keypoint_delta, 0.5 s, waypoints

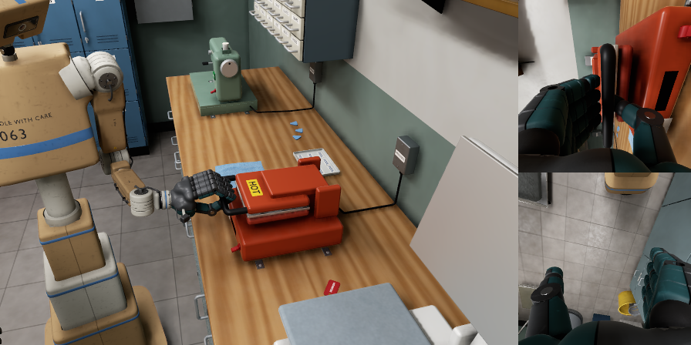R -657 788 502, 0 100 0, 90 0 44, 156, tips 0 -96 181, 43 93 184, 14 93 184, -14 93 184, -43 93 184. L -120 824 1117, 96 9 26, -9 100 -2, 12, tips 0 19 180, 43 -18 184, 14 -18 184, -14 -18 184, -43 -18 184. Camera 1002, -1 55 83, 100 1 0

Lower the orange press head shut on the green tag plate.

R499500500 L495512499502496499501507499t500495498i500500500m500500500r500500500l500500500
